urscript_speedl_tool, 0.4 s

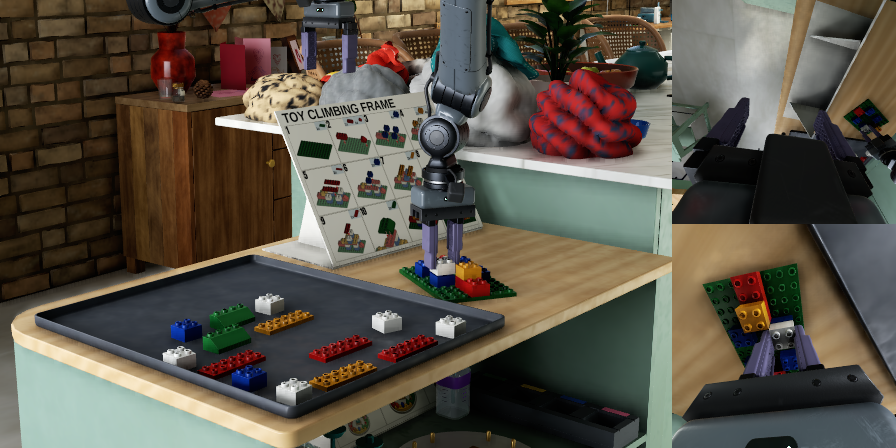R 172 491 1776, 0 100 0, -95 0 -32, 30. L -14 214 2214, 0 100 0, 74 0 -68, 94. Base. Camera 540, 0 24 97, 100 0 0

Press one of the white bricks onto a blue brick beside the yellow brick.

speedl(in_tool([0.001, 0.002, 0.016, 0.00, 0.00, 0.00]), a=5) # right
rq_move(199) # right
speedl(in_tool([0.000, 0.000, 0.000, 0.00, 0.00, 0.00]), a=5) # left
rq_move(0) # left
set_base([0.000, 0.000, 0.000])
